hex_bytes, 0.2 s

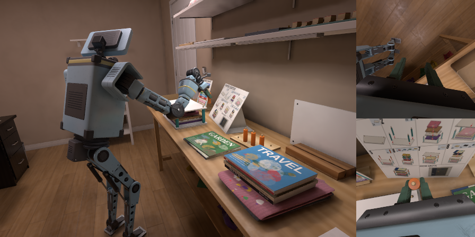R 202 317 1434, 53 82 18, 32 0 -95, 23. L -540 244 1737, 2 100 -1, 64 0 77, 50. Base. Camera 535, -2 31 95, 100 7 0

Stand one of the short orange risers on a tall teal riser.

8295B57A98BE8016E3FFF8008008008008008008A9800800800
